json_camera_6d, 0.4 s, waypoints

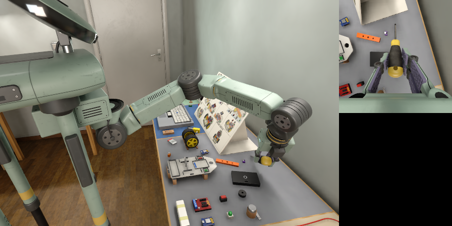R 331 160 668, 10 63 77, 99 3 -16, 31. Base. Camera 555, -5 -90 -44
{"arm": {"position": [0.331, 0.160, 0.668], "rotation": [0.126, -0.773, 0.622, 0.987, 0.034, -0.158], "gripper": 0.031}, "base": [0.000, 0.000, 0.000]}

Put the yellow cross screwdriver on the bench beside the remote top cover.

{"arm": {"position": [0.376, 0.195, 0.666], "rotation": [-0.155, -0.746, 0.648, 0.988, -0.109, 0.111], "gripper": 0.022}, "base": [0.000, 0.000, 0.000]}
